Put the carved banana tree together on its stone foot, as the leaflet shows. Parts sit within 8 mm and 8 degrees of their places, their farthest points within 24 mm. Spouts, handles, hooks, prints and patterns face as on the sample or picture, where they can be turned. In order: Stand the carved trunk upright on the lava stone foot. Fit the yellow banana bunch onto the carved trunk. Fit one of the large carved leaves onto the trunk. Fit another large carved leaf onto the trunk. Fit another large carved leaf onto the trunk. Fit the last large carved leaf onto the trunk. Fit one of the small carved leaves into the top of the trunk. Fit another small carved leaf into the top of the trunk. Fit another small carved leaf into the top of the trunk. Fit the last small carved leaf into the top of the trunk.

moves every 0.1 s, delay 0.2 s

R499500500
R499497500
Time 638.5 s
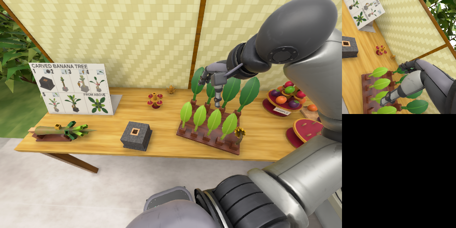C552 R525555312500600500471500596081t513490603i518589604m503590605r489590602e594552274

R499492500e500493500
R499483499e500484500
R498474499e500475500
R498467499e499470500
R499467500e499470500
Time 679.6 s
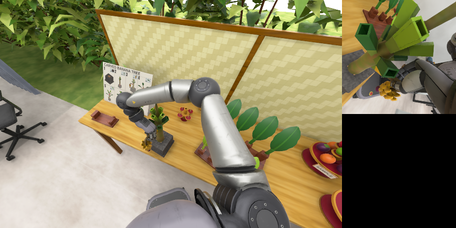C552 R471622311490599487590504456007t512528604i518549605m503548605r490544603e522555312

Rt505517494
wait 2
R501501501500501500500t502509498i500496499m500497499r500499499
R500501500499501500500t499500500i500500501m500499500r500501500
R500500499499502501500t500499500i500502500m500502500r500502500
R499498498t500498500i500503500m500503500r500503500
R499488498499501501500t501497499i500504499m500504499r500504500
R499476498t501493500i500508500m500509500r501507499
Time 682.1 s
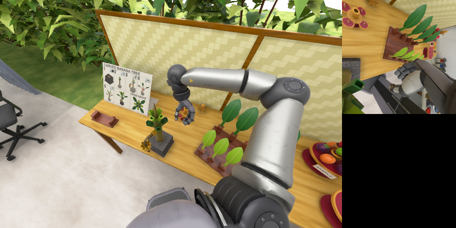C552 R510604323462586464591541502025t512520604i518558605m503558605r489558602e568548301

R557518548499477505500
R557517549499477504500
R556517549498477503500
R556516550498477502500
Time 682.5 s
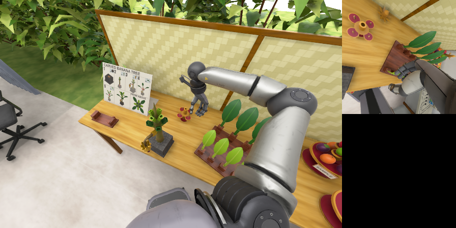C552 R531610340467582452583549526025t512520604i518558605m503558605r489558602e575554298

R555517550498476501500
R555516550498476501500
R556517548498476500500
R556517546497477499500
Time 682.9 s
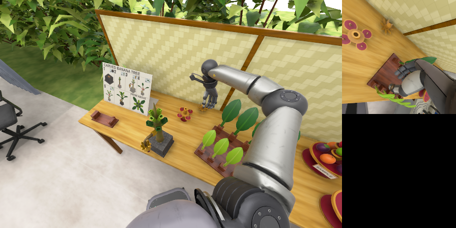C552 R547614354477580444574552543025t512520604i518558605m503558605r489558602e574557299

R554518538497478498500
R549517528498481498500
R539515513499486498500
R528512501499491499500
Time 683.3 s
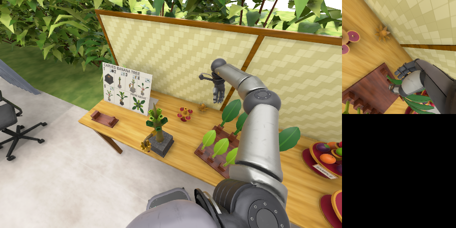C552 R567621368494577437561553559025t512520604i518558605m503558605r489558602e563564307

R516507496500495499500
R507503496
hold
hold
